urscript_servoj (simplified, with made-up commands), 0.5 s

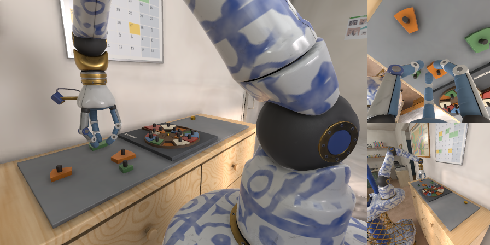R joints -50 35 -56 102 32 61 51, 505 68 82, 0 0 -100, 37 -93 0, 24, tips 0 -20 147, 17 10 147, -17 10 147. Torso joints 536. Base. Camera 25 283 266, 63 -73 -27, -76 -65 2
servoj([-0.8780, 0.6022, -0.9793, 1.7809, 0.5602, 1.0726, 0.8905])
rq_move(212)
set_thumb([0.000, -0.020, 0.147])
set_index([0.017, 0.010, 0.147])
set_middle([-0.017, 0.010, 0.147])
set_torso([0.536])
set_base([0.000, 0.000, 0.0000])

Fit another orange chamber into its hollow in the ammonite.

servoj([-0.9747, 0.7047, -0.9400, 1.6098, 0.6151, 1.1489, 1.1035])
set_middle([-0.016, 0.009, 0.147])
set_base([0.000, 0.000, -0.0001])
